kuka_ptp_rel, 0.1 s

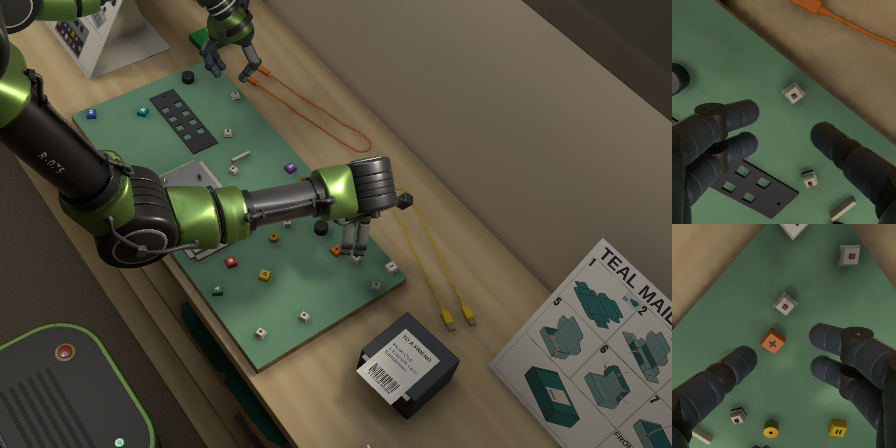R joints 15 16 71 38 -73 106, 589 -292 95, 0 0 -100, -62 -79 0, 33, tips 0 -26 146, 12 24 147, -12 24 147. L joints -1 21 64 36 -65 114, 627 154 96, 0 0 -100, 54 -84 0, 33, tips 0 26 146, 12 -24 147, -12 -24 147. Torso joints 804. Base. Camera -6 -851 1215, 42 42 -80, 80 -60 10

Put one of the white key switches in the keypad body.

R: PTP_REL {A1 0.02, A2 0.31, A3 -1.53, A4 0.24, A5 0.95, A6 -0.80}
R: GRIP(32.8)
L: PTP_REL {A1 -0.03, A2 0.37, A3 -1.67, A4 0.36, A5 1.06, A6 -0.83}
L: GRIP(33.1)
